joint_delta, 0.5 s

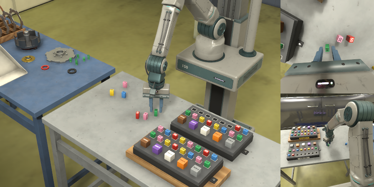R joints 5 38 12 105 -11 38 -18, 562 41 34, 0 1 -100, 53 -85 -1, 29. Torso joints 427. Camera 1736 888 1107, -65 -51 -57, -62 78 0

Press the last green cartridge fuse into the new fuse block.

R499506498502498491501471
